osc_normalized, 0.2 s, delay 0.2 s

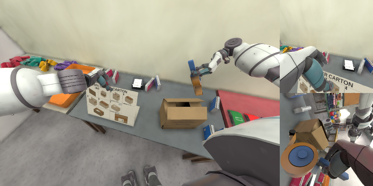R 561 -552 316, 46 61 -64, -80 60 -1, 16, tips 23 39 153, 29 76 154, 6 75 153. L 578 71 332, 14 -41 -90, -98 -16 -8, 69, tips 21 -13 153, 30 -103 154, 6 -103 154. Base. Head -14 52. Camera 119 -19 769, 60 -15 -78, -25 -97 0

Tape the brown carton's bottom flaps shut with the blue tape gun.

[-0.002, 0.006, 0.043, 0.000, 0.000, 0.000, 0.99, 0.000, 0.000, 0.000, 0.000, 0.000, 0.000, 0.000, 0.000, 0.000, 0.000, 0.000, 0.000, 0.000, 0.000, 0.000, -0.17, 0.000, 0.000, 0.000, 0.000, 0.000, 0.000, 0.000, 0.000, 0.000, 0.000, 0.000, 0.000, 0.000, 0.000]
